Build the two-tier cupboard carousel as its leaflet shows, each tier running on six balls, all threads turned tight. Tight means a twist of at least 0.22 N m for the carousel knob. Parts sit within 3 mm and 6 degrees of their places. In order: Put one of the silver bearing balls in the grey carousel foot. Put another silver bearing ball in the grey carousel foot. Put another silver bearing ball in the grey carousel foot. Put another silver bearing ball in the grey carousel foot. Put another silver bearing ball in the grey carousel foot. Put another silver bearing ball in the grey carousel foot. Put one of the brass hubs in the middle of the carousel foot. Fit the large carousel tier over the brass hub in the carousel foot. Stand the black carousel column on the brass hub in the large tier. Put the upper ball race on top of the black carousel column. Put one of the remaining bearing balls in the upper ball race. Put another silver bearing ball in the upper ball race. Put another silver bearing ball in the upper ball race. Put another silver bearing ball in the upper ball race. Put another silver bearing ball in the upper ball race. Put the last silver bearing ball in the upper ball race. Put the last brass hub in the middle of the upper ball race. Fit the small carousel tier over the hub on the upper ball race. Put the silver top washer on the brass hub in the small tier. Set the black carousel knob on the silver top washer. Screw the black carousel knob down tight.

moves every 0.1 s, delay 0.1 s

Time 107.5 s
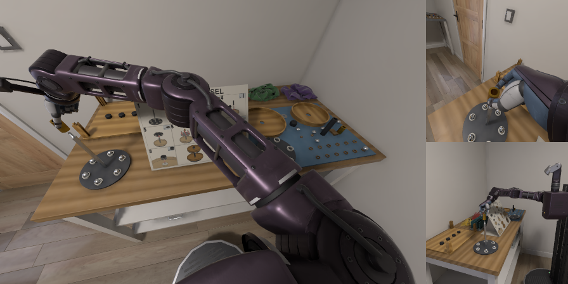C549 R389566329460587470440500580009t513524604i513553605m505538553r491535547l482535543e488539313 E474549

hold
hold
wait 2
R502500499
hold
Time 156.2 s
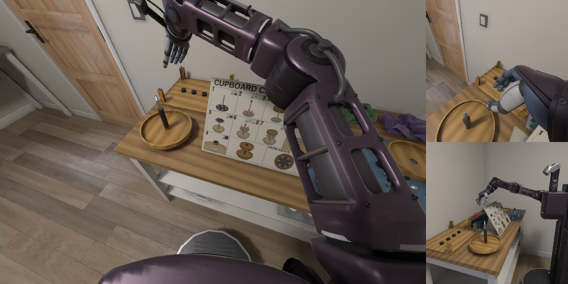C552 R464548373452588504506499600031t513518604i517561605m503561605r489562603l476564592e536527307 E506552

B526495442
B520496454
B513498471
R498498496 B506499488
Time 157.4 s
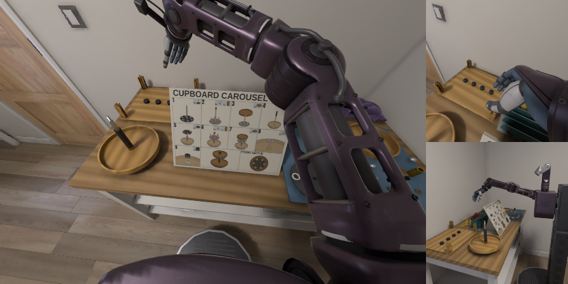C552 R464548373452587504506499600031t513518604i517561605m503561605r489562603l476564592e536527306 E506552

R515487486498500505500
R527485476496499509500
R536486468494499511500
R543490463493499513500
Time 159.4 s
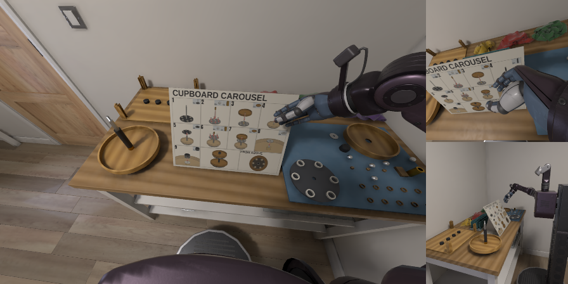C552 R547564321422563503539545580032t513518604i517561605m503561605r489562603l476564592e615546255 E506552

R546531483495516501500
R546532484495517501500
R546532484494516502500
R546533485494517502500
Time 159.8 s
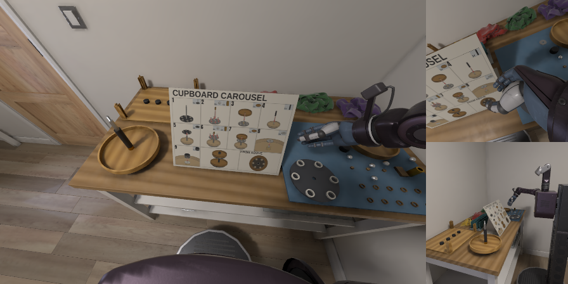C552 R566576315423561516554551566032t513518604i517561605m503561605r489562603l476564592e619549235 E506552

R546533486494517502500
R546533486494517502500e497501471
R546533487493517502500e497502475
R545533488492517502500
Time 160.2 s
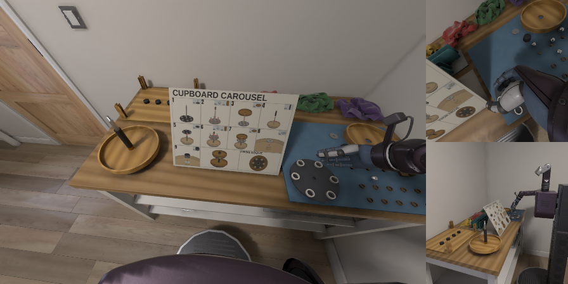C552 R585590309425560529566559548032t513518604i517561605m503561605r489562603l476564592e618549220 E506552

R544532488490517502500
R541530489488516500500
R538526491486515498500
R531522493484512496500
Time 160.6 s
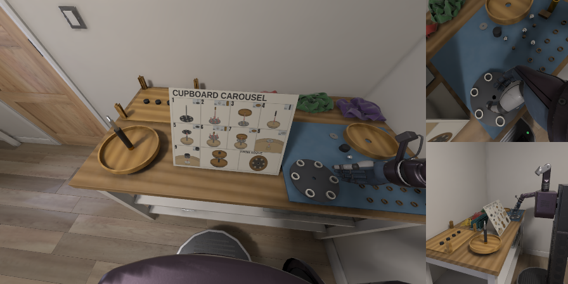C552 R603602305432563536572565523032t513518604i517561605m503561605r489562603l476564592e617549216 E506552

R525518495483510495500
R519514497483509494500
R516512499483508494500
R510512500485505494500
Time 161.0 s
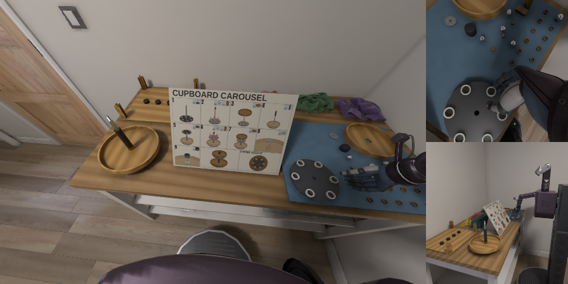C552 R613610302441575529578563497032t513518604i517561605m503561605r489562603l476564592e618549222 E506552

R506512501488503495500
R502509500493502497500
R499505500
hold
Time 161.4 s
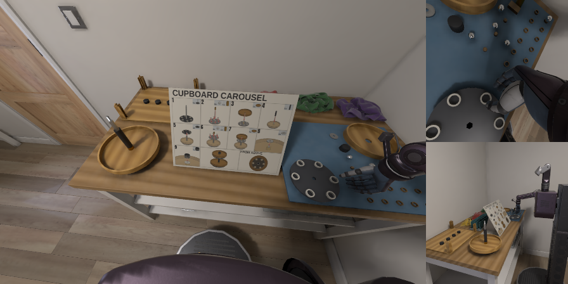C552 R616614302446581521581557485032t513518604i517561605m503561605r489562603l476564592e619551229 E506552

hold
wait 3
R498499501
hold
hold
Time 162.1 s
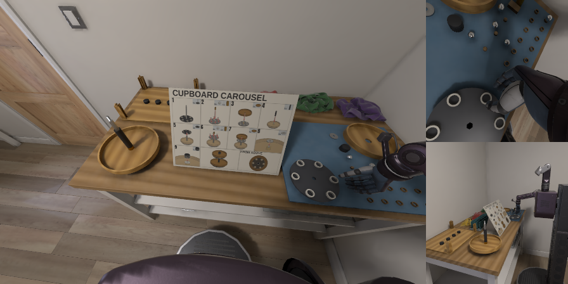C552 R616615302446581521581557485032t513518604i517561605m503561605r489562603l476564592e619551229 E506552

hold
R498506501
R497512501500499500500
R496515501
R495513501
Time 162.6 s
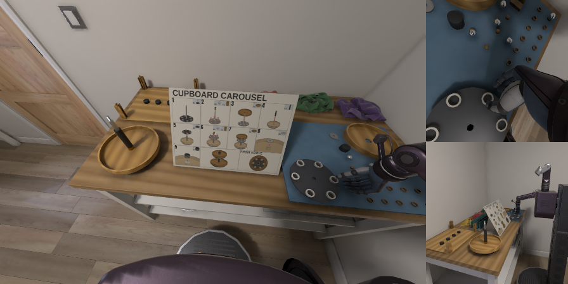C552 R615618303446581520581557486032t513518604i517561605m503561605r489562603l476564592e619551230 E506552

R495510501
R495506501
R494503501
R492501502
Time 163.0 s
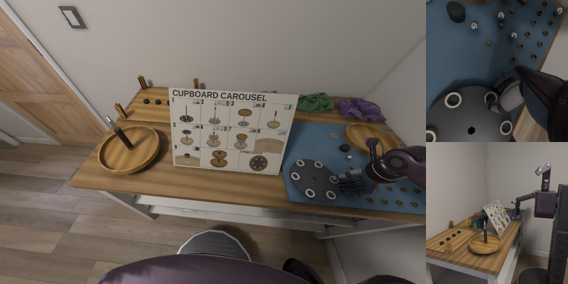C552 R613621303446581520581557486031t513518604i517561605m503561605r489562603l476564592e619552232 E506552

R490501502
R490500502500500501500
R493500501501501508500
R498498501502501515500
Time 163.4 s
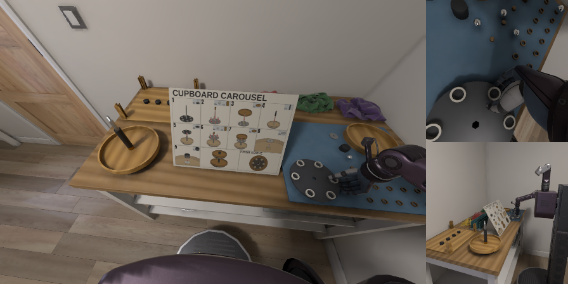C552 R611621304443580521579560486031t513518604i517562605m503560605r489562603l476564592e619552232 E506552

R500497500503503519500i500499500
R500496501504504520500t500504500i501500500r500495500l500496500
R500496501504505520500t501508499i500496500m500499500r500494500l500494500
R500496500504506520500t502519495i500490498m500495499
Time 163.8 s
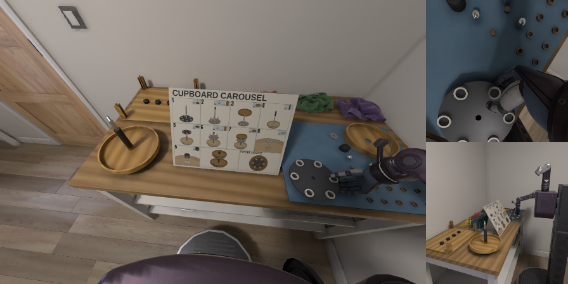C552 R610620304427564526562577486030t513519604i518562605m503561605r489561603l476562592e619552231 E506552

R500496500504507520500t503529488i499483495m500490497r501494498l501498500
R500495499505507520500t503527488i499484495m500490497r501494498l501497500
R500495499505506519500t501514494i500490497m500493498l500496500
R501496499505506516500t500502500i500495499m500497500r500499500l500495500
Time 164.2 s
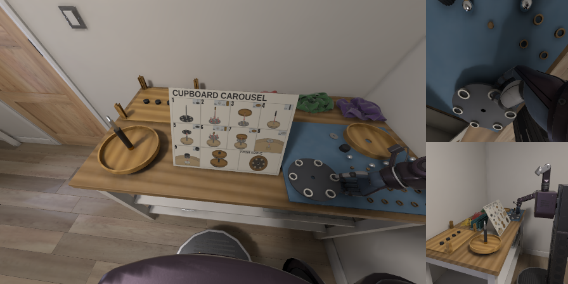C552 R610617304415537537534593487002t514538599i517552603m503553603r490555601l477557592e619553231 E506552

R501497500503504511500t500495503i500499501m500500501l500499500
R500498500t500490504i500503502m500502502r499501501
Ri500504501m500502501
Rt500498501i500499500m500498500l500499500
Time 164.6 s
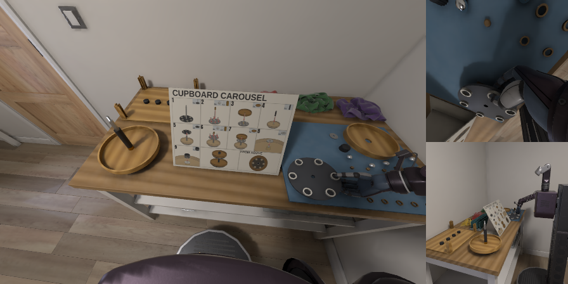C552 R610616304413527541525596488011t513531603i517554605m503554605r489555602l477556592e619553231 E506552

Rt501509497i500494499m500495499r500498499
Rt502520492i500488497m501492498r501496499l500498499
Rt503527485i499484494m501491496r501495498l500497499
Rt503521490i499487495
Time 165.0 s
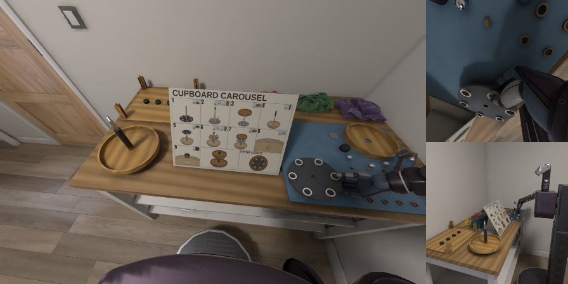C552 R610616304413528541525596488004t513535602i518551604m504552605r490554602l477555592e619553231 E506552

Rt504521488i499486494m500492496
R499499500t504520489m500492497
Rt504522488i500485494m500491497r500498500
Rl500499500
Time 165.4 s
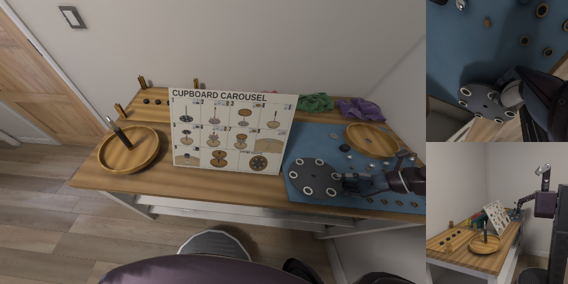C552 R610617304413528541525596488002t513536601i517550604m504551604r490552601l477554591e619553231 E506552

Ri500484494
hold
R499498500501500501500
R499496500503500504500i500484493m500490497r500497499l501499500
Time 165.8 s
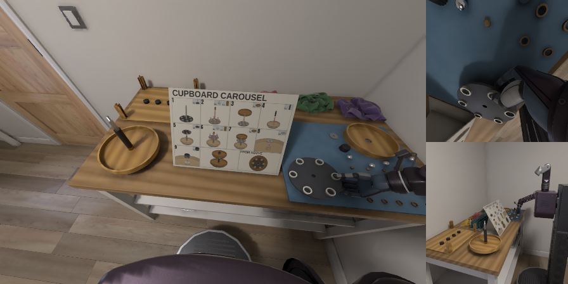C552 R610617304413528541525596488002t513536601i517550604m503551604r490552601l477553591e619553231 E506552

R499493499505500508500
R499490499507500511500
R499486499509499511500
R499480500508499510500
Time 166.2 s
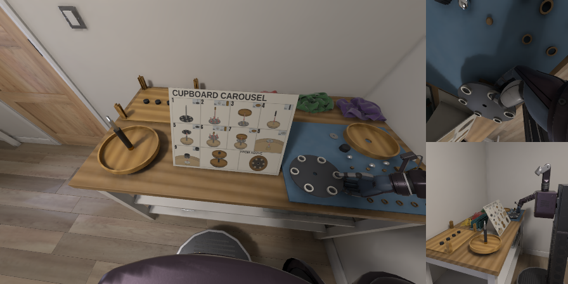C552 R610614304411516543515599495002t513536602i517550604m503550605r489551601l478552591e619553231 E506552

R496474498506500508500
R485468493
R473465488501499502500
R463465484500498501500
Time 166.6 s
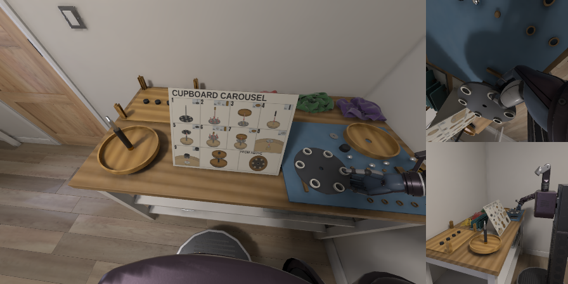C552 R607603303410506543508600502002t513536602i517550604m503550605r490551601l478552591e618551226 E506552

R457467483500497501500
R452470485500496501500
R449472488500494501500
R447476493500492501500
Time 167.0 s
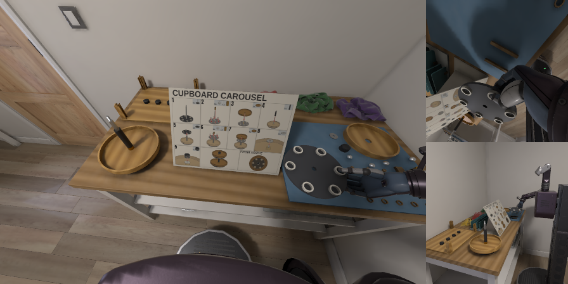C552 R590590297408506540508600503002t513536602i517549604m503550605r490551601l478552591e616545215 E506552

R446479498500490501500
R444483505500488502500
R444486511500486502500
R443489516500485501500
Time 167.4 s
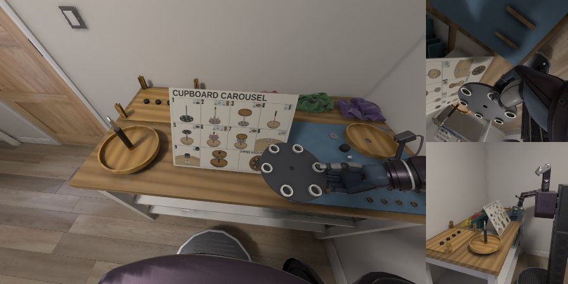C552 R569583296404506526507600504001t513536602i517549604m503550605r490551601l478552591e617544215 E506552

R444491519500485501500
R444493521500485501500
R444493521500486501500
R444492521500487501500e492516563
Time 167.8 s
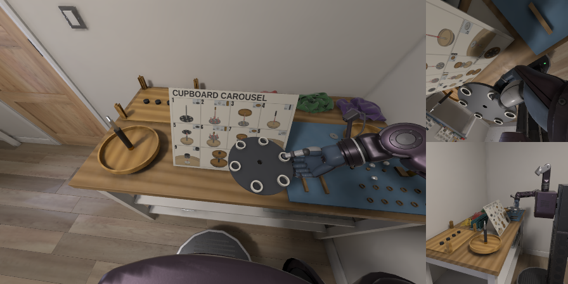C552 R546579303400506505506600505001t513536602i517549604m503550605r490551601l478552591e619551234 E506552

R445491521500488501500e486510563
R445490519500490501500
R444489517500492501500
R445486515500494501500
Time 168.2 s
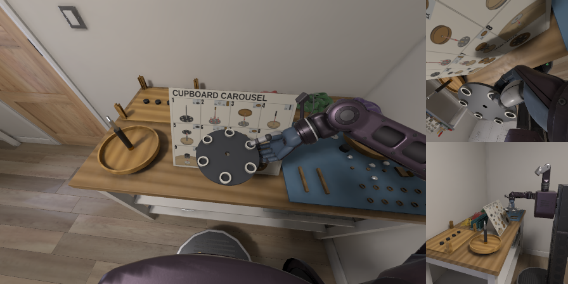C552 R525576310401506489505600505001t513536602i517549604m503550605r490551601l478552591e613557260 E506552

R445485513500496501500t505523487m501491495r500499500l499500500
R444484513500498501500
R444484513500499501500e465491543
R444484513e462490540
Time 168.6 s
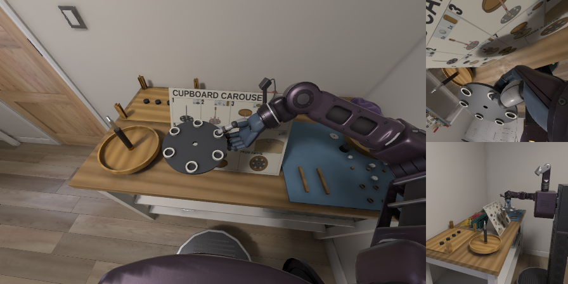C552 R503570315402506483505600506001t514536602i517549604m503549604r489551601l477552591e601557281 E506552

R445485513e460490536
R445486514e458488533
R445488515500502501500
R446490517500503501500
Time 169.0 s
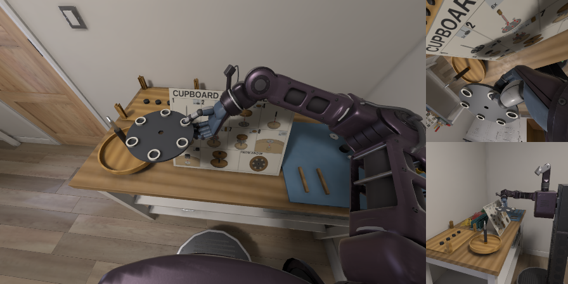C552 R481565321402506483505600506001t514536602i517549604m503549604r489551601l477552591e585552297 E506552

R446491519500503501500
R446494521500504501500
R447497523500504501500
R448499525500504501500
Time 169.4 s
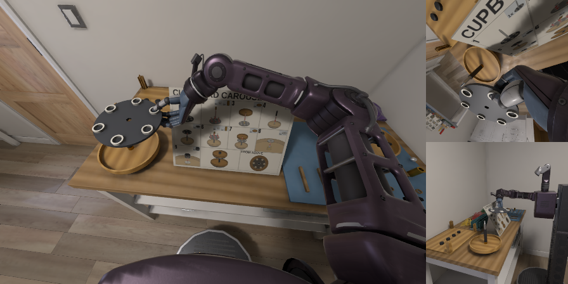C552 R459562329401506486505600506001t514536602i517549604m503549604r489551601l477552591e565547306 E506552

R451501525500504501500
R455503523500504501500e453499503
R461506521500504501500e458496500
R469507519500504501500e464496498
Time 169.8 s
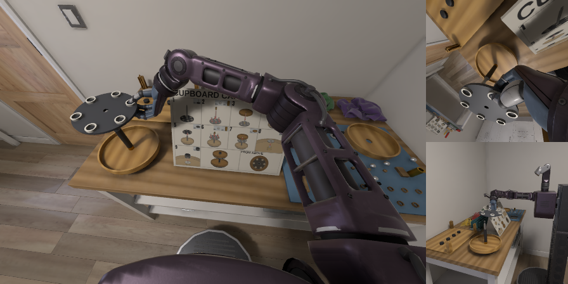C552 R440564338401506490506600506001t514536602i517549604m503549604r489551601l477552591e543547310 E506552

R477509515e472502497
R486511510500502502500e483507498
R493510506500502502500
hold
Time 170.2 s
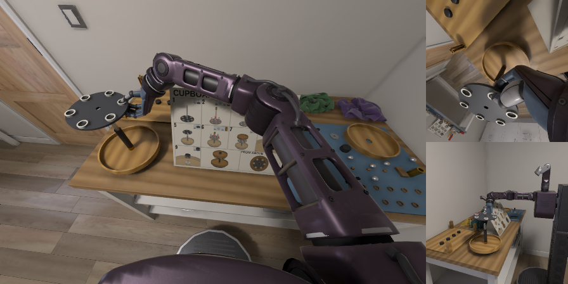C552 R431568344400506493505600505000t514536602i517549604m503549604r489551601l477552591e531547309 E506552

R500501501
hold
Rt503522488m501492497r500498500l500499500
hold
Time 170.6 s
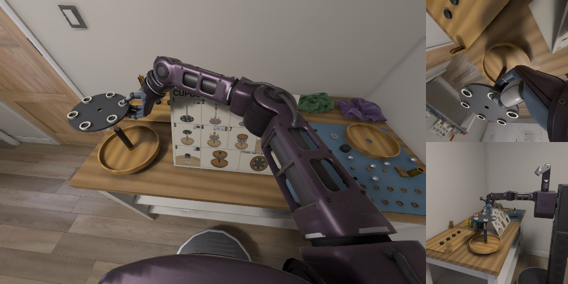C552 R431569344400505494505600506001t514536602i517549604m503549604r489551601l477552591e530548309 E506552

hold
R501499498
R502498498
hold
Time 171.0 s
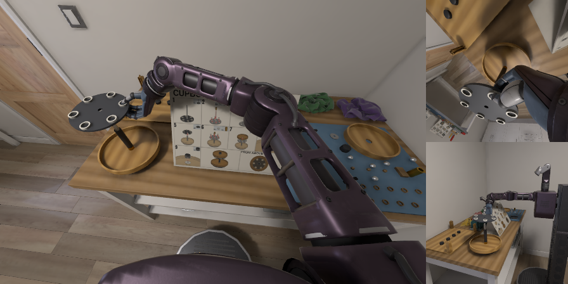C552 R431569344400505494505600506001t513536602i517549604m504550604r489551602l477552591e530548309 E506552

hold
hold
R500501498498500501500
R501503498496501501500
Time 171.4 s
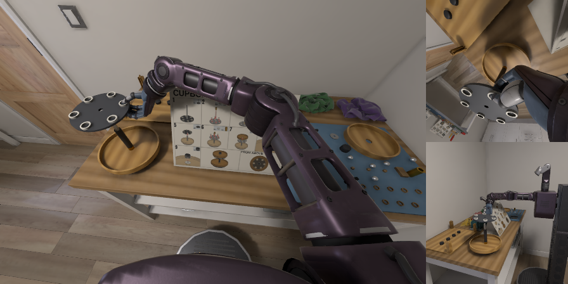C552 R431569344400505494505600505001t513536602i517549604m504550604r489551602l477552591e531548309 E506552

R502507499495502500500
R503510500495502500500
R502509499r500497499l501499500
R501505499
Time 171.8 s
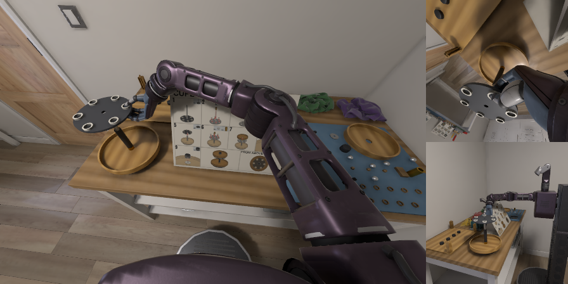C552 R432572344400506496506600499001t513536602i517549604m504550604r489551602l477552591e531549309 E506552

R500501499
R500500499500500500500
hold
hold
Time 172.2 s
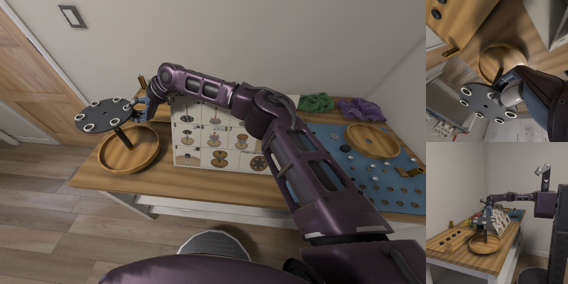C552 R432573344400506496506600499001t513536602i517549604m504550604r489551602l478551592e531551309 E506552

hold
hold
R500499499500498502500
R500501499t504523487m500492497l499499500
